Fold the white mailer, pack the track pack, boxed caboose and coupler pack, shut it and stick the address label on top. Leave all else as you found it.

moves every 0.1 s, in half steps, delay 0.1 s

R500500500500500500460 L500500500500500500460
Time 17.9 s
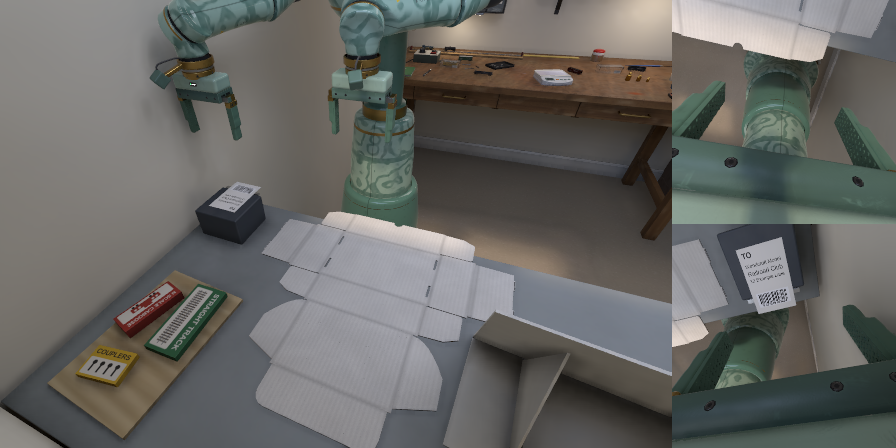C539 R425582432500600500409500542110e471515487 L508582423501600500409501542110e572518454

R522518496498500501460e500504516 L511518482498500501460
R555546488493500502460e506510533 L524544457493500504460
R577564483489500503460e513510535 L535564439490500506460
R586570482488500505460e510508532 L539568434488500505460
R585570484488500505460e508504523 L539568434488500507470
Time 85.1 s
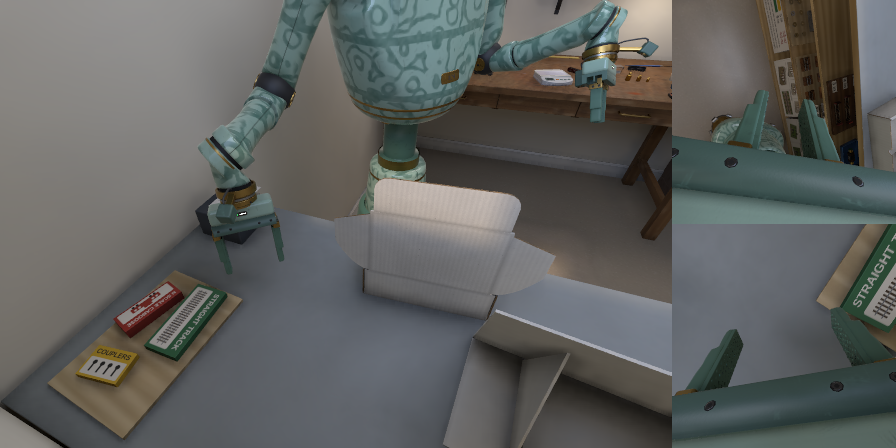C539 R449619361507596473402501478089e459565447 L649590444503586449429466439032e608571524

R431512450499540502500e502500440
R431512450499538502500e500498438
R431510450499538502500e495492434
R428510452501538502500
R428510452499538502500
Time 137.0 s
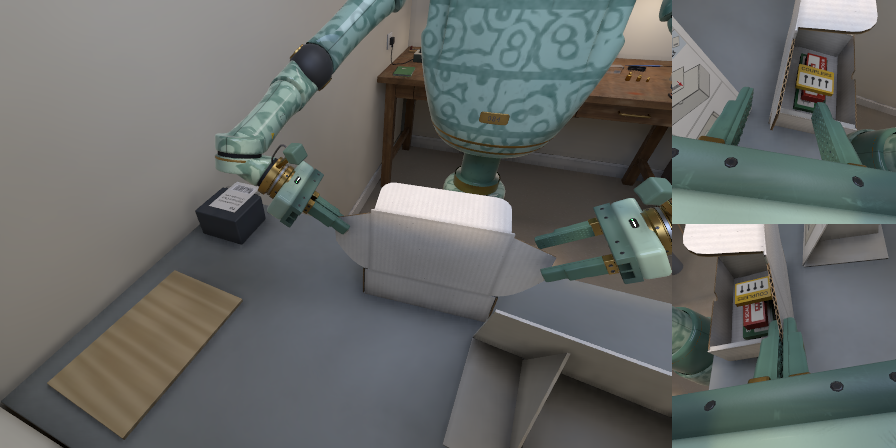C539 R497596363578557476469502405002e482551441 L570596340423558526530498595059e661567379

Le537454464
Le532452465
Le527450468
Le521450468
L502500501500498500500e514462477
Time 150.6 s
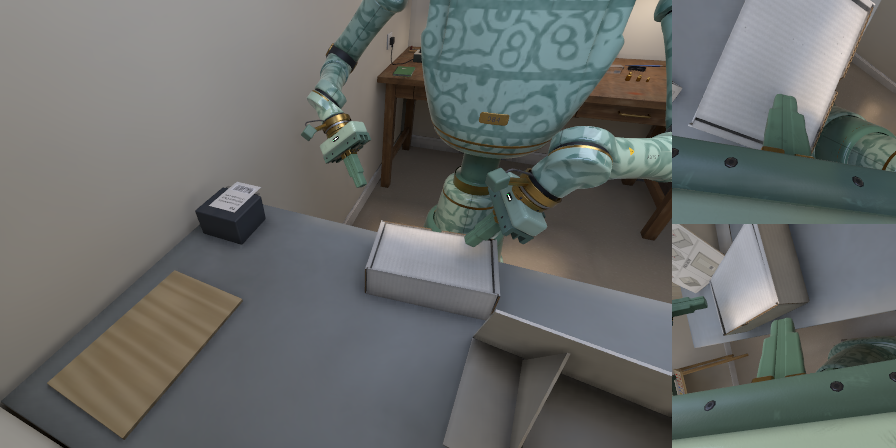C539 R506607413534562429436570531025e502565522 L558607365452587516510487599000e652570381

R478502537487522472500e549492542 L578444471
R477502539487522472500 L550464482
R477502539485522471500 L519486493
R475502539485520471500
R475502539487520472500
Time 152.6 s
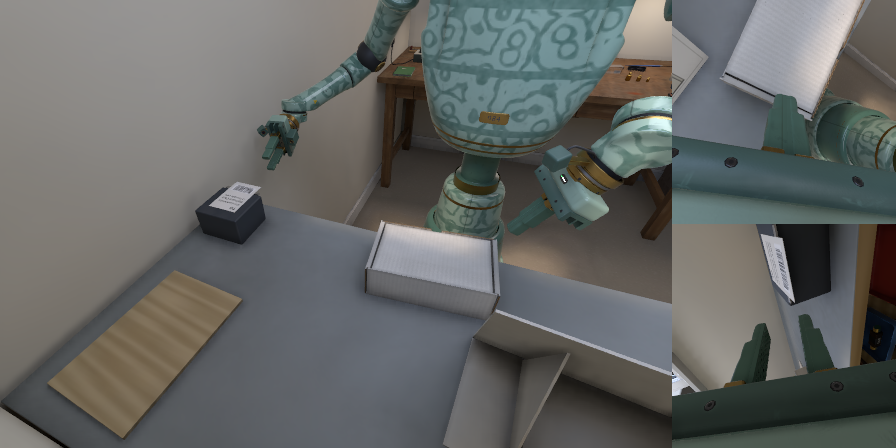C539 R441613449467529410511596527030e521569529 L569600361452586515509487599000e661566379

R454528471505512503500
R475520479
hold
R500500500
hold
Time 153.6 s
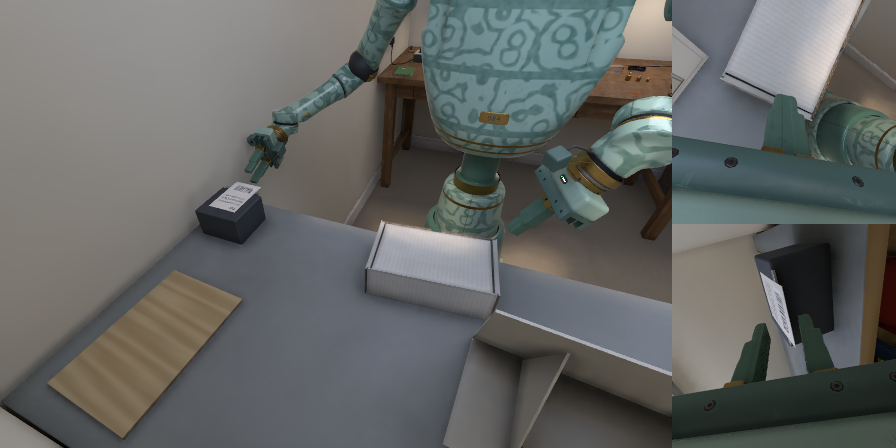C539 R435617441463531412511595529030e515573521 L569600361452586515509487599000e661566379

R492502469
R491502471
R494500482
hold
hold
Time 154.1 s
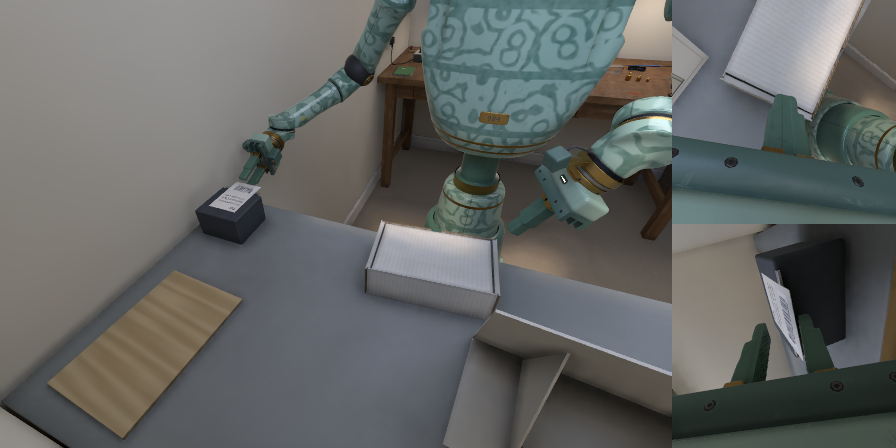C539 R433617435462531413511595529030e513574517 L569600361452586516509487599000e661566379

R502500501500502500470
R500500500
hold
hold
hold
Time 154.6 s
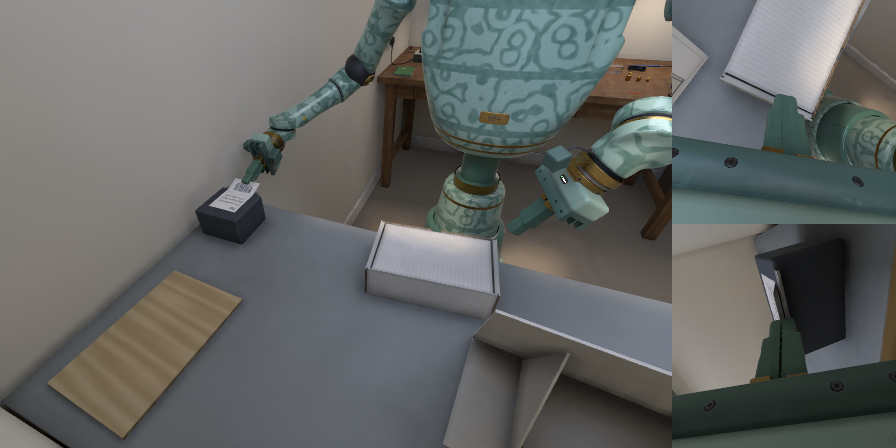C539 R433618435462531413512595528000e513574518 L569600361452586515509487599000e661566379

hold
R501478504e492484523 L494500498
R504456509 L488500497
R506446516 L486500498
R508442517 L488500499
R516446510498498499500 L488502497
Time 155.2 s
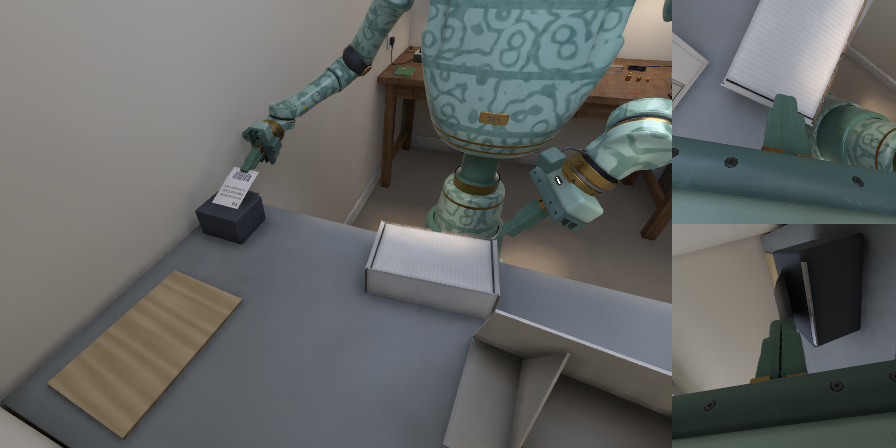C539 R435606438462531413512595529000e511567527 L566600360452587516509487599000e659566378

R525452500 L486502496
R538464483498496501500 L486500496
R553474466498494501500 L486500496
R564486447496494501500 L486502496
R574494433496492501500 L486500496
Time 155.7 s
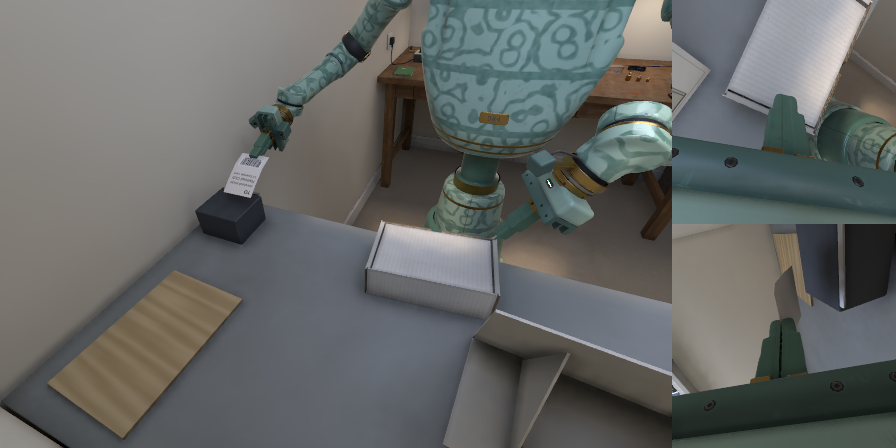C539 R448599429465529411510596527000e511561533 L562601359452586516509487599000e655566377

R577498428496490501500 L486500496
R578498426494490498500 L486502496
R578498424494492498500 L486502498
R578500426496492501500e440490469 L486500496
R577500428496490501500e446500461 L486500496
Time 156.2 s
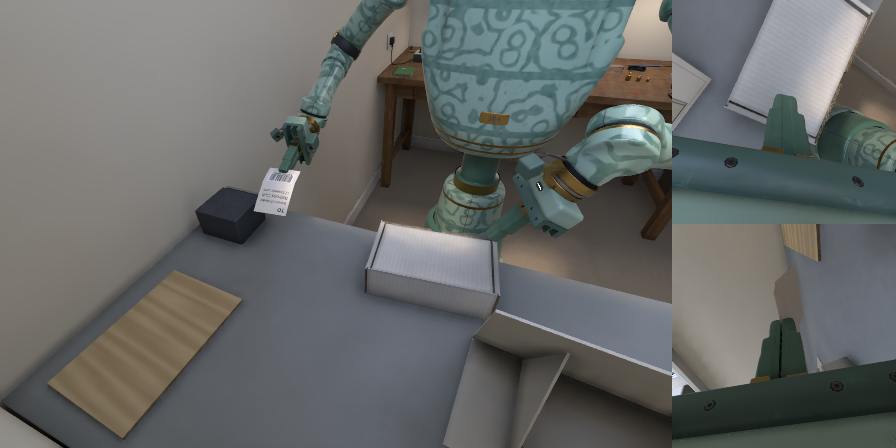C539 R467599411472525407508597524000e500560528 L559601358452587516509487599000e651566377

R579500428496490499500e457508453 L488500497
R582500433498492499500e466514449 L488502497
R585498440e479522449 L486500496
R589500447502498501500e493530450 L486500498
R591500454504500499500e509536453 L486500496
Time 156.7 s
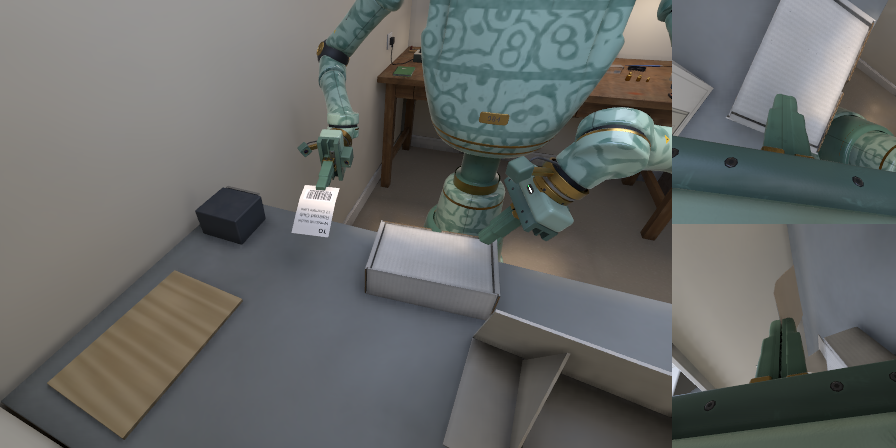C539 R492599393476524406507597523000e494565515 L555602357452587516509487599000e647566377

R596500459504502499500 L486500496
R599502464506504500500 L488500497
R598502466506504500500 L488500499
R598502466506504500500 L486502498
R598506468504504499500 L486502496
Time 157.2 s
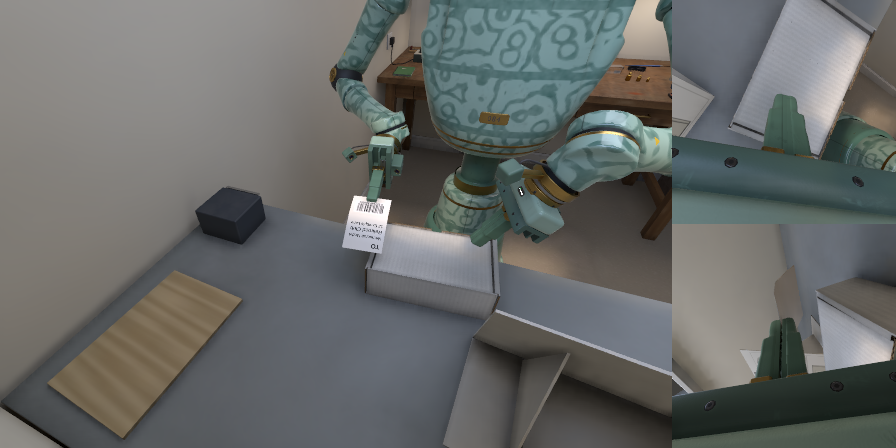C539 R518600383472529408508596528000e506578502 L551602356452587516509487599000e643565376

R597510470504504499500 L486500496
R597514470e592534465 L486500496
R592516473 L488500497
R558512485 L494500498
R520504495
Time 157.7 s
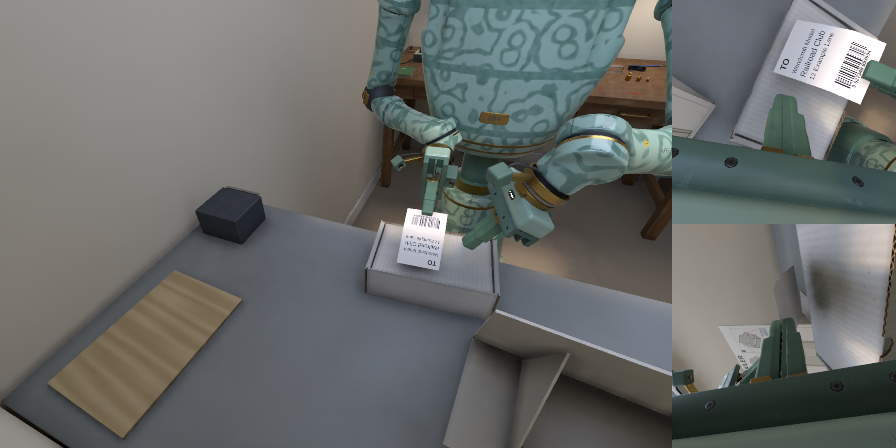C539 R539604377470530409509595529000e527586494 L549602355452587516509487599000e640565376

hold
hold
hold
hold
R504514501 L484516506
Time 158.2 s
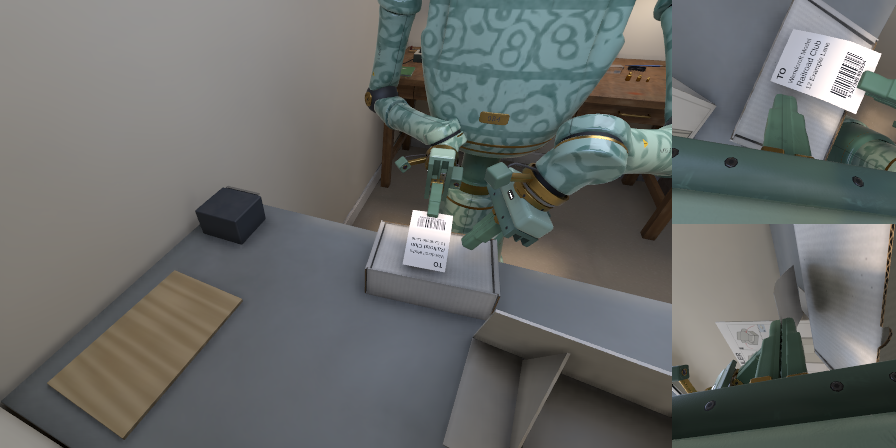C539 R538604377471530409509595529000e527586493 L548603355452587515509487599000e640565376

R506530500 L468532512
R506536502 L463538515
R505534505 L465536513
R505536512 L465536513
R507534514 L468538512
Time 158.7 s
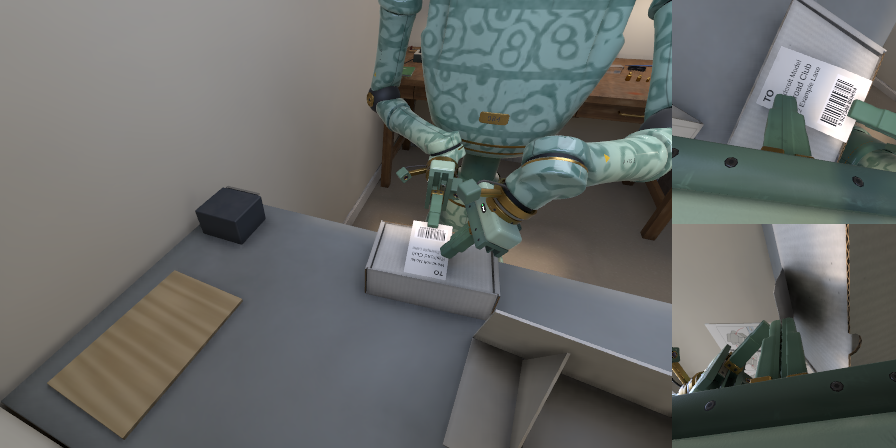C539 R540614378471530409509595529000e529586494 L538613359453587516509487599000e631567380

R504522509 L479536509
L490532506
R500500500502500501500 L499528504
L501524502
L499514502
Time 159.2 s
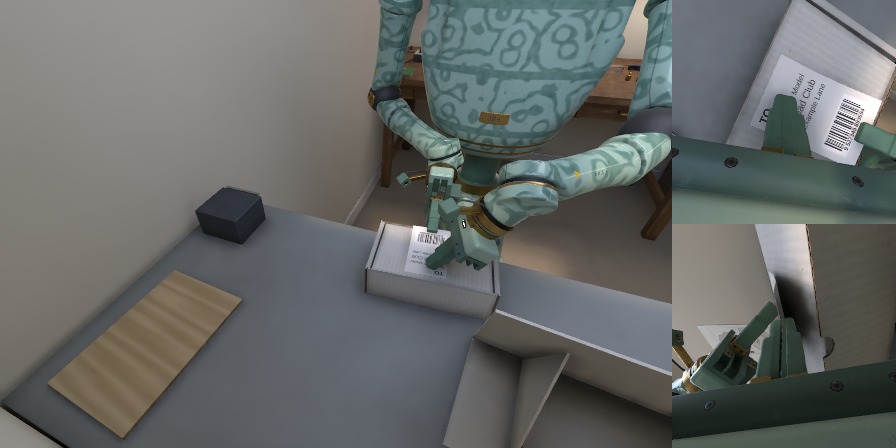C539 R540616379471531410509595530000e529586494 L536620360452586516509487599000e628568383

L500510500
hold
hold
R500500500500500500515
hold
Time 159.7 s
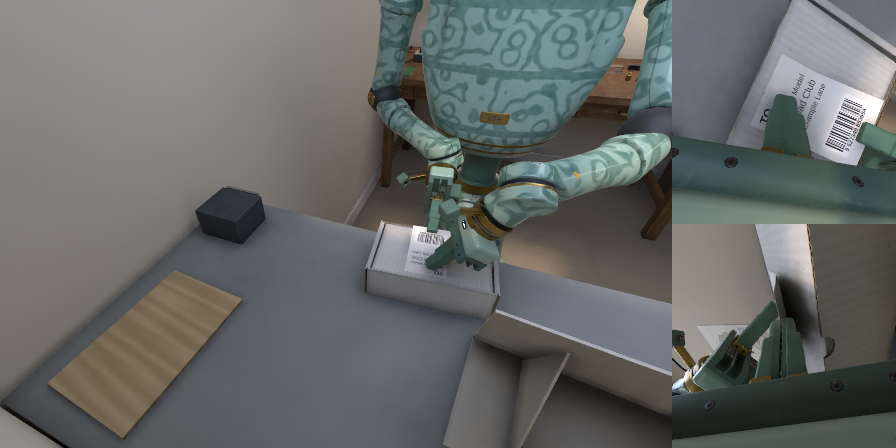C539 R540616379471531410509595530015e529586494 L536620360452586516509487599000e628568383

hold
hold
hold
hold
R502498509
